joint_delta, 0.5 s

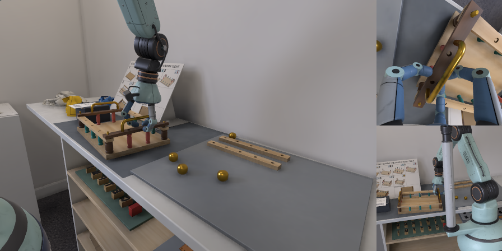R joints -21 27 109 7 40 -68, 396 194 68, -11 10 -99, 12 99 8, 22, tips 0 -23 132, 13 11 130, -14 11 130. Torso joints 280. Base. Camera 33 -362 284, 69 66 -30, 70 -71 3

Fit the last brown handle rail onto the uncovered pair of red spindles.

R504511492511509489484t500502499i499498499m500498499 B500500500
